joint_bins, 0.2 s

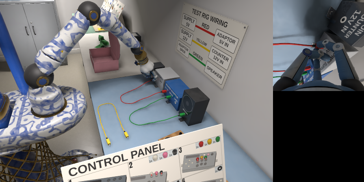R joints -19 43 -3 92 -18 19 37, 663 145 46, 46 0 -89, 89 -6 46, 16, tips 0 24 114, 10 -3 140, -12 -1 141. Torso joints 534. Base. Camera 231 -736 669, 28 75 -60, 95 -32 4

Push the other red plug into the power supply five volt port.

129 129 129 125 128 129 127 34 128 128 128 128 128 128 128 128 128 128 128 128 128
